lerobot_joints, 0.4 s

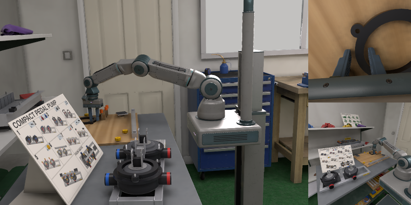R joints 13 67 -22 49 22 68 -103, 710 -251 892, 0 0 -100, 95 -30 0, 31. Torso joints 545. Base. Camera 434 1627 1399, -5 -97 -22, -100 6 -4
{"j1.pos": 12.6, "j2.pos": 66.6, "j3.pos": -22.2, "j4.pos": 48.5, "j5.pos": 22.1, "j6.pos": 68.0, "j7.pos": -103.0, "grip.pos": 28, "t1.pos": 544.8, "forward.pos": 0.0, "left.pos": 0.0, "turn_left.pos": 0.0}

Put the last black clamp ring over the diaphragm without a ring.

{"j1.pos": 12.6, "j2.pos": 66.7, "j3.pos": -22.2, "j4.pos": 48.4, "j5.pos": 22.1, "j6.pos": 68.1, "j7.pos": -103.0, "grip.pos": 0, "t1.pos": 544.8, "forward.pos": 0.0, "left.pos": 0.0, "turn_left.pos": 0.0}
